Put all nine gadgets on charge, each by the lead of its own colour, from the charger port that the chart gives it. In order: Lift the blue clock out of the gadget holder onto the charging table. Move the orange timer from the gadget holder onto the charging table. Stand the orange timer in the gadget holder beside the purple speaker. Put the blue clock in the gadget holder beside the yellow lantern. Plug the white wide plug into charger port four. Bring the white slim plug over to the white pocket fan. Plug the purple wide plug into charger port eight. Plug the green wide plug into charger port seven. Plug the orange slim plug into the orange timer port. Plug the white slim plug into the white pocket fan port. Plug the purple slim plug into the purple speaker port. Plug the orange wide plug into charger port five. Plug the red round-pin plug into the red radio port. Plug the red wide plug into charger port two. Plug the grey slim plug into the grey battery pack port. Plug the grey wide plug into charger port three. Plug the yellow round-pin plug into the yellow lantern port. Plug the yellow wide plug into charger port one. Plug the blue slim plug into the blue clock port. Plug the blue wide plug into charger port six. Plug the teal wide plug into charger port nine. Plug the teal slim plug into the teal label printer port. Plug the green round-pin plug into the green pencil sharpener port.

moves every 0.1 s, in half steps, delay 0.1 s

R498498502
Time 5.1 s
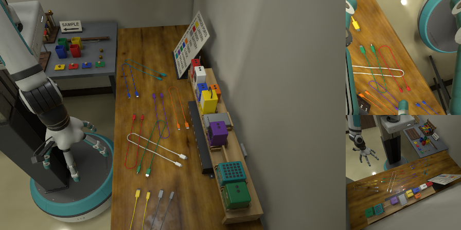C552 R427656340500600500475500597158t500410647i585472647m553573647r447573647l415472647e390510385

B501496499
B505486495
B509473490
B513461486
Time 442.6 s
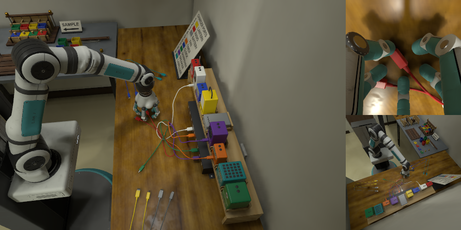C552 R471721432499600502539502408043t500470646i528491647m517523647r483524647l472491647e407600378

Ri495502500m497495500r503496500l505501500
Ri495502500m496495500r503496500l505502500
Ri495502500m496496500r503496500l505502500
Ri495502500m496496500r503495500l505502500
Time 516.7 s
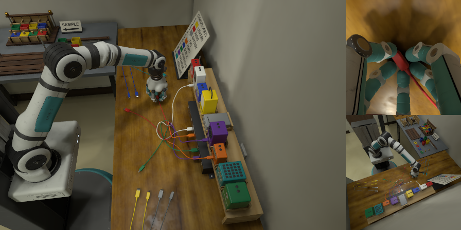C552 R482721459499600503526504403023t500473646i517495647m509513647r490513647l485495647e418612393

R498508496500500500500t500502500i498501499m498497498r502497498l502501499
Rl502501498
Ri500500499
hold
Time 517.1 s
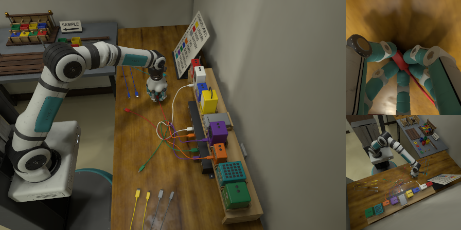C552 R482721459499600504526504403022t500473646i514496646m509512647r491512647l487496646e417612393

hold
R498498496t500504499i497501498m496495497r504495497l505501498
R498492496t500505499i496501498m495494497r504494497
R498490496
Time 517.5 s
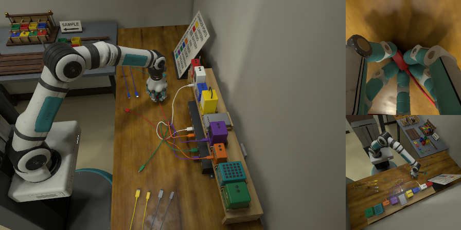C552 R482720459499600504526504403021t500473647i513496645m509511647r492511646l487496646e417612393

R500486494t500505498r504495497l505502497
R500486490t500504498i496502498r504495497
R500486490m496496497
R500490492
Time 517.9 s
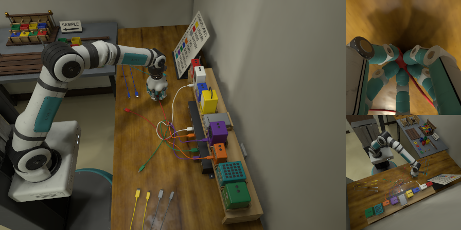C552 R482718458499600503526503403015t500477645i513496645m508509646r492509645l488496646e417611392

Rt500501500
hold
hold
hold
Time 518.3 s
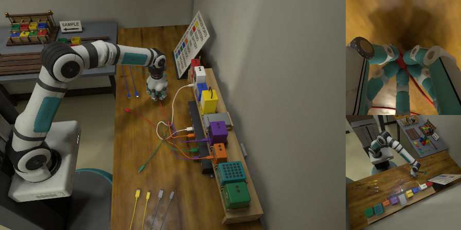C552 R482718458499600503526503403014t500478645i513496645m507509646r492509645l488495646e417611392

hold
Rl505502498
hold
hold
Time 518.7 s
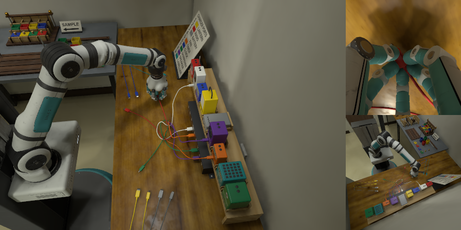C552 R482718458499600503526503403014t500478645i513496645m507509646r492509645l488495646e417611392

Ri495502498r504497498
hold
hold
Rl506502497
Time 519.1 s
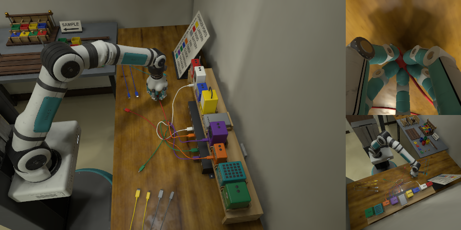C552 R482718458499600503526503403014t500477645i513496646m507509646r493509646l488495646e417611392

Rt500502500m496496498
hold
hold
Ri494502497m496495497r504496497l506503497
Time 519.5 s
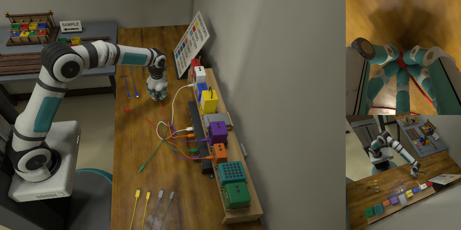C552 R482718458499600503526503403014t500478646i513496646m507509646r493509646l488495646e417611392

Rt500503499
hold
hold
Rm496495497
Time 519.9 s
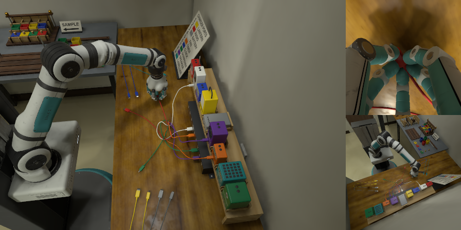C552 R482718458499600503526503403014t500478646i513496646m507508646r493509646l488496647e417611392

Rr505495497
hold
hold
hold
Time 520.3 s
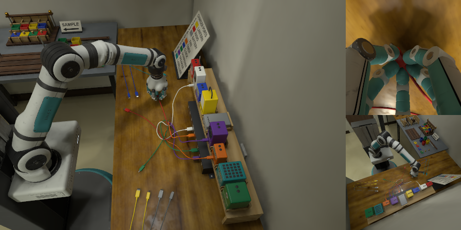C552 R482718458499600503526503403013t500478646i513496646m507508646r493508646l488496647e417611392

hold
hold
hold
hold
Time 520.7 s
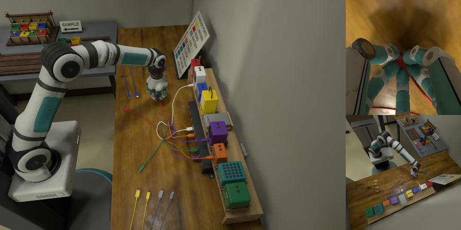C552 R482718458499600503526503403013t500478646i513495646m507508646r493508646l488496647e417611392

hold
hold
hold
hold
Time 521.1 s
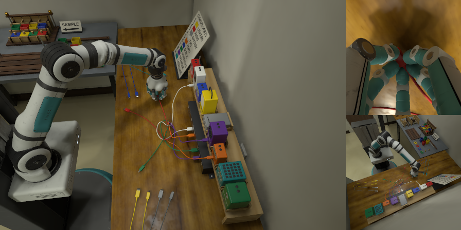C552 R482718458499600503526503403013t500478646i513495646m507508646r493508646l488496647e417611392

hold
hold
hold
hold
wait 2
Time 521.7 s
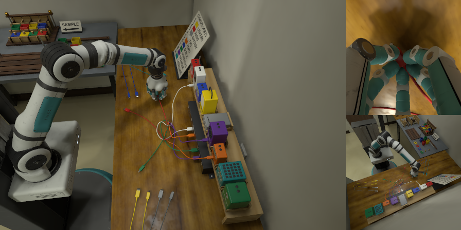C552 R482718458499600503526503403013t500478646i513495646m507508646r493508646l488496647e417611392

hold
R500488502510506500500
R504478504522512501500
R506470504534520501500
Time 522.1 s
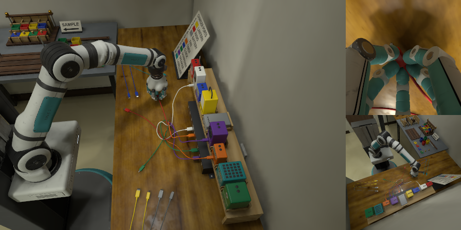C552 R483715459499599511521511403013t500478646i513495646m507508646r493508646l488496647e416609389

R506468506542526501500
R508466506544532499500
R508468506544534497500
R508470508540536495500
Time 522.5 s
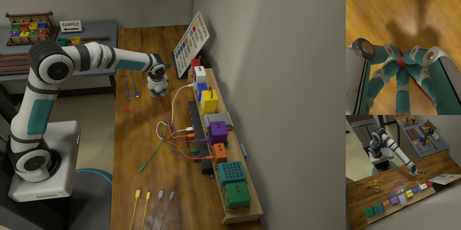C552 R485709461504593538503538407013t500478646i513495646m507508646r493508646l488496647e411602380

R510472510538540493500
R510474512534542491500
R512476512530544491500
R514478516524548491500
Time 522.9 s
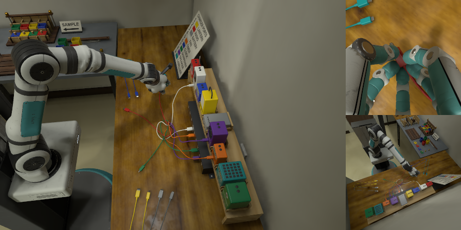C552 R488703464524579557480562424013t500478646i513495646m507508646r493508646l488496646e405598375

R516482518520550491500
R517486522518550490500
R521490523514552490500
R523496523514552490500
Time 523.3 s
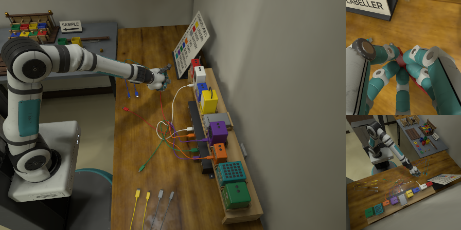C552 R494700469553567552457574449013t500478646i513495646m507508646r493508646l488496646e402598378

R525502525516552490500
R527508527514552492500
R527518525508554496500
R527526523502554500500
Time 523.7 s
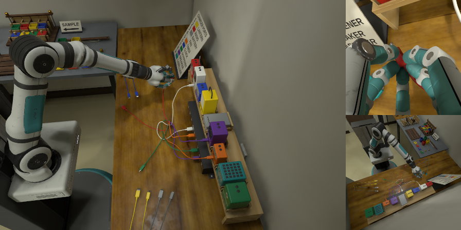C552 R500702474573560532445580476013t500477646i512495646m507508646r493508646l488496646e404603389

R525534523500552502500
R524536519500536502500
R520534512500518502500
R512516506500508500500
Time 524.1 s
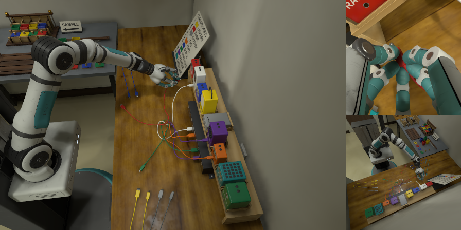C552 R506711477578562511439579491013t500477646i512495646m507508646r493508646l488496646e409613402

hold
R498496500
hold
hold
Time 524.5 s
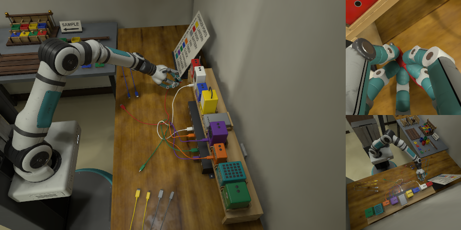C552 R506711478578562510439579492013t500477646i512496646m507508646r493508646l488496646e410614403

hold
hold
Ri495502498r504496497
R508496500t500502499m496496498r504496498
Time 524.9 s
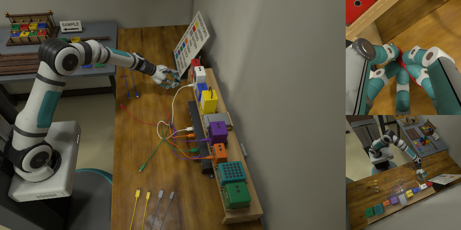C552 R507711478578561510439579492013t500477646i512496646m507508646r493508646l488496646e410614403

R532496503i496502499l505502498
R548496505i496502498
R544498505t500503499
R528496503l506503497
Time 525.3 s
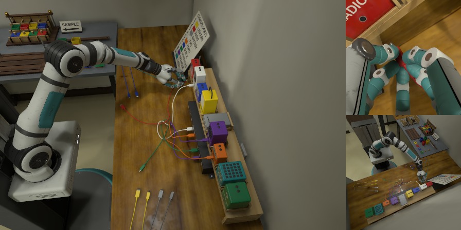C552 R515711479578562510439579492014t500477646i512496646m507508647r493508647l488496647e414618404

R516496500
R508494500
R502492498
R500490498
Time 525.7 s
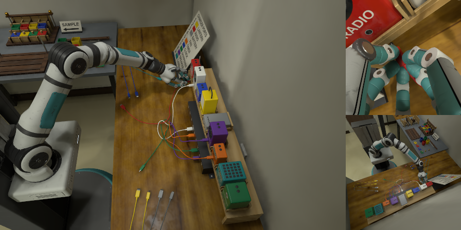C552 R517711480578562510439579492014t500477647i512496646m507508647r493508647l488496647e415619404

R500488498
R498488498
R498490498
R498492498i495502498
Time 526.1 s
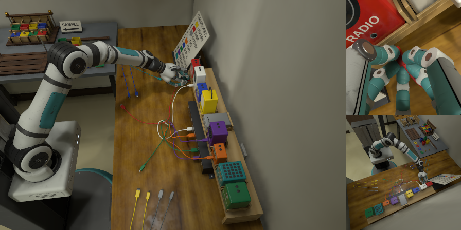C552 R517709480578561510439579492012t500480646i512495646m507508647r493508647l488496647e415618404

Rl506503497
R498494498t500501500
Rm496495497l507503497
hold
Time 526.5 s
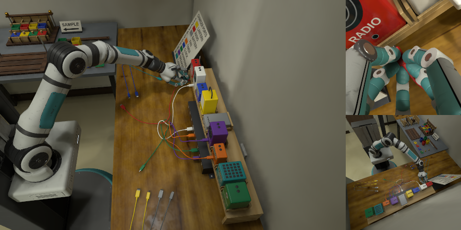C552 R517708480578562510439579492011t500481645i512495647m507508647r493508647l488495648e415618403

Ri494503497r505495497
Rt500501500m495495497
hold
Rl508503496
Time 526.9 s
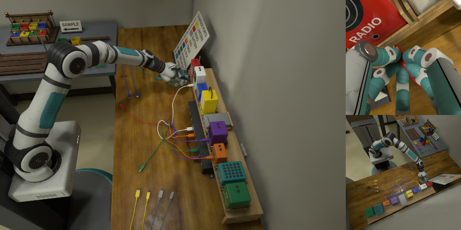C552 R517708480578561510439579492010t500481645i513495648m507508647r493508647l488495648e415618403

Ri493503497m495495497
hold
Rt500501500
Ri492503496r505495497l508504496
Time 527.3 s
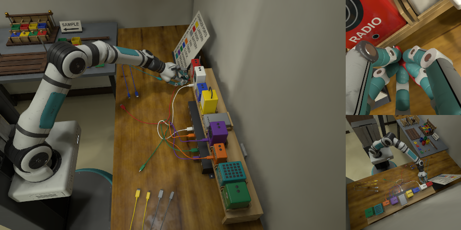C552 R517708480578561510439579492010t500482645i513495648m507507647r493508647l488495648e415618403

hold
Rm495494497l509504496
hold
Ri492504496r506494496
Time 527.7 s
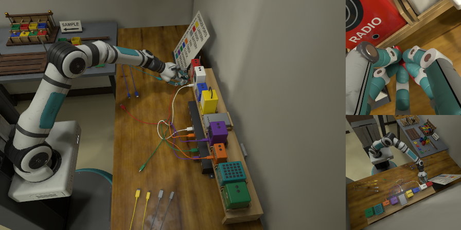C552 R517708480578561510439579492009t500483645i512495648m506507648r493507648l488495649e415618403

Rt500501500
hold
Rm494494496
Ri491504496l510504495
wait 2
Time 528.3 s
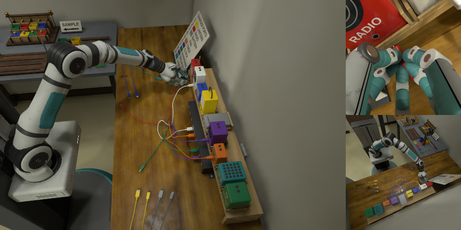C552 R517708480578561510439579492008t500484645i512495648m506507648r493507648l488495649e415618403

Rt500501500
Ri491504495
Rl510505495
Rm494493497r507494496
Rl511505495
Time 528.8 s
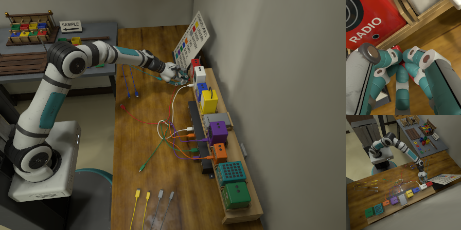C552 R517708480578561510439579492007t500485645i512495649m506507648r493507648l488495649e415618403

hold
R498494498i491504495m494493497r507493496l511505494
R498492498t500501500i490504495m493493497
Rr507493496
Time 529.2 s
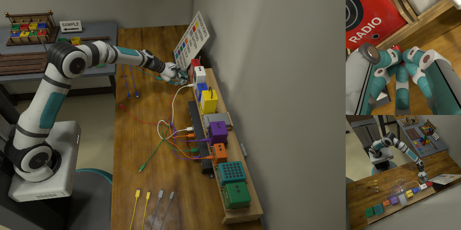C552 R517708480578562510439579492006t500485645i512495649m506506650r493507649l488495650e414618403

Rm493493496
Ri490504495m493493496r508493497l512506495
Rm493493496l513506495
Rr508493496
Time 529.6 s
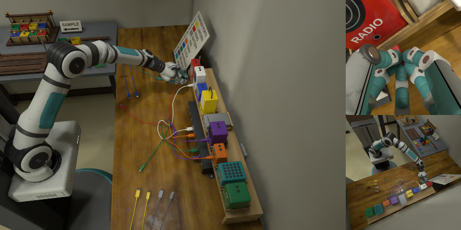C552 R517708480578562510439579492005t500485645i512495649m506505650r493506650l488494651e414618403

R500496500t500501500m492492496
R500494500r507493496
R498492498l513506494
Ri492504496r508493496l511505496
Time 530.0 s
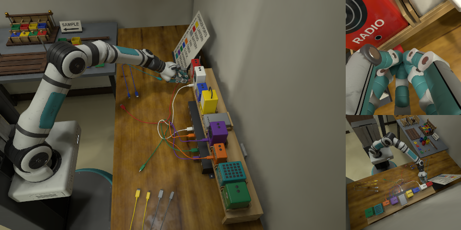C552 R518707480578561510439579492003t500486645i509496648m505504650r494505650l491495650e414617403

hold
Rt500500501i497503499m496498499r503498499l504504498
Rt500504501i493505500l504504497
Ri492505499r504497498
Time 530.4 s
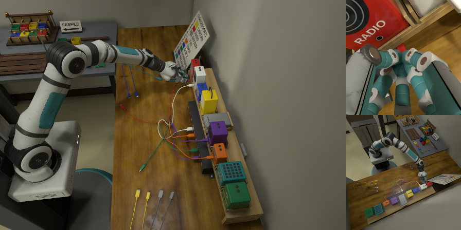C552 R517707480578561510439579492006t500485647i510495649m507506651r494507651l492496651e414617403

Rt500506500i492504499
Rt500507499i496502497
Rt500507499
Rt500508498r504495497
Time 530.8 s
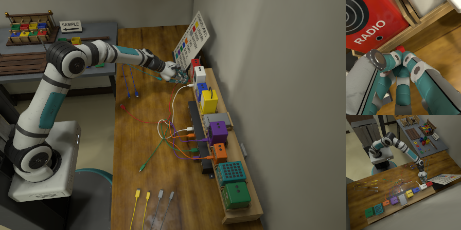C552 R517707480578561510439579492006t500489648i508497651m508508652r494508652l492498650e414617403

Rt500509498
Rt500510499
Rt500510497i492502497m492491495r506491495l508501497
Rt500509494i487503495m489487493r509487493l512502495
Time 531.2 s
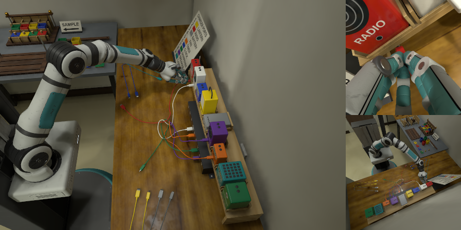C552 R517707480578561510439579492006t500491651i510498650m508509653r493510652l490499650e414617403

Rl512503495
hold
Rt500509495i488503495
hold
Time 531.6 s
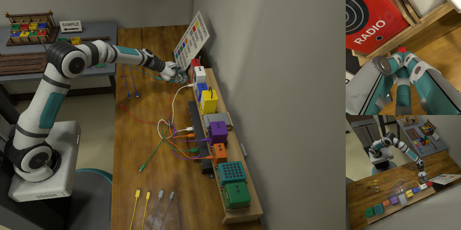C552 R517707480578561510439579492005t500491649i508498651m507509652r494509652l492498651e414617403

hold
hold
hold
hold
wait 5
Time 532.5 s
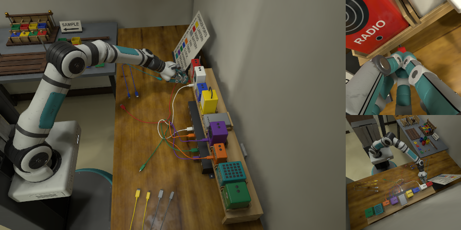C552 R517707480578561510439579492005t500491649i508498651m507509652r494509652l492498651e414617403

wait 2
R494498498
R488500498
R480500495
R476500493
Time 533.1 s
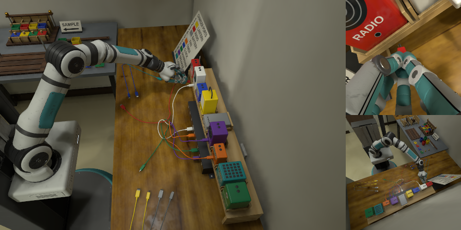C552 R515708479578561510439579492005t500491649i508498651m507509652r494509652l492498651e413617403

R470498493
R466496495
R476496497
hold
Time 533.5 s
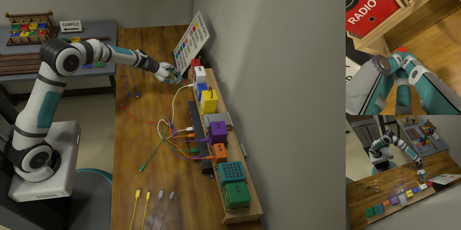C552 R509707479578561510439579492005t500491649i508498651m507509652r494509652l492498651e410614402

R500498496
hold
hold
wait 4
R498478496
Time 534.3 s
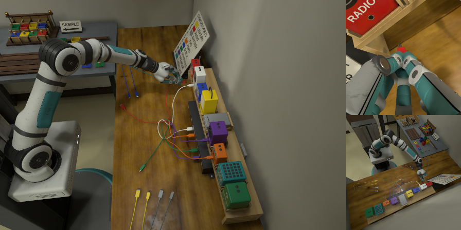C552 R510708479578561510439579492005t500491649i508498651m507509652r494509652l492498651e410614402

R496460496502500496500
R494454494
R494456494500500496500
R496454494500500496500
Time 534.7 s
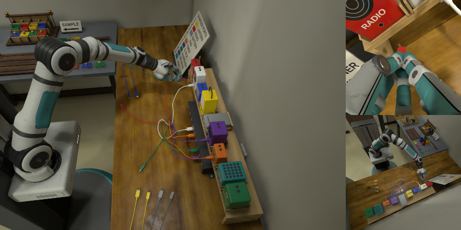C552 R509700478579560510441580493005t500491649i508498651m507509652r494509652l492498651e408610399

R498456494500500496500
R508462494
R516468496
R512480498
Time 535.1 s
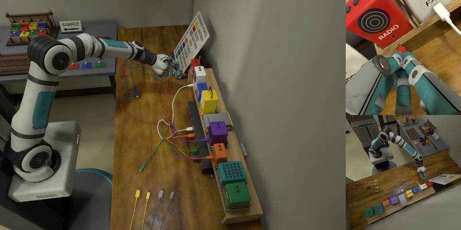C552 R510692477581558510442581492005t500491649i508498651m507509652r494509652l492498651e407608396

R502492498
hold
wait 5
R502500500
R504504502
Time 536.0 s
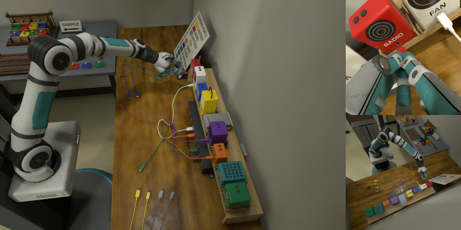C552 R511690477581558510442581492005t500491649i508498651m507509652r494510652l492498651e407609396

R504504504
R504502502
R502502500
hold
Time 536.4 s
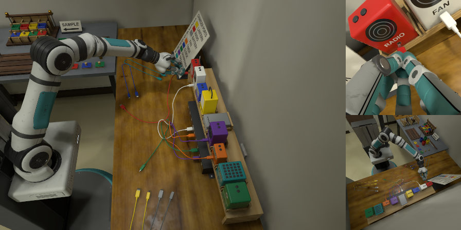C552 R513692478581558510442581493005t500491649i508498651m507509652r494510652l492498651e408610398

hold
hold
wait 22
R500498498
R502498498
